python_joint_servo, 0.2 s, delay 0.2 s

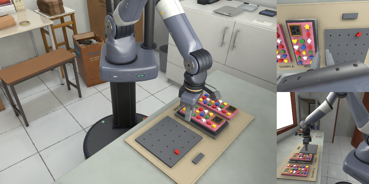R joints -29 48 82 0 50 -26, 487 241 890, 0 0 -100, 82 -58 0, 20. Torso joints 533. Base. Camera 1116 5 1470, -80 6 -59, 8 100 -1
arm.servo_j([-0.510, 0.840, 1.431, 0.005, 0.868, -0.451])
arm.gripper.move(0.020)
torso.move(0.533)
base.move(0.000, 0.000, 0.000)

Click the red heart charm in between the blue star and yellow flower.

arm.servo_j([-0.373, 0.946, 1.213, -0.002, 0.979, -0.511])
